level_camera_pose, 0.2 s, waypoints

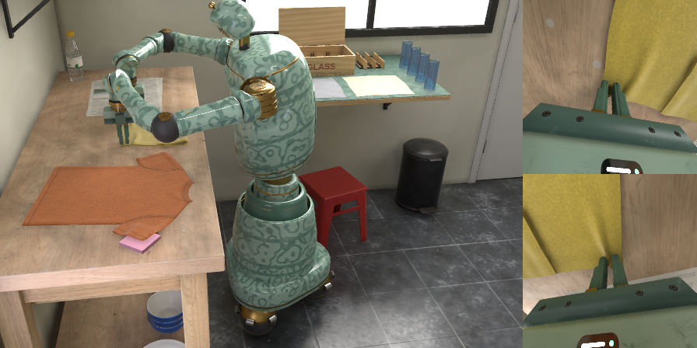R -484 842 1930, 0 100 -1, -99 0 -17, 11. L -464 842 1717, 0 100 0, 99 0 17, 9. Base. Camera 1737, 1 49 87, 100 -1 0
R379710732500600499401500483011 L384710679500600500599500517009 B500500500

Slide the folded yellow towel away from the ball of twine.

R379711732501600499401500483005 L384711679501600499599499517008
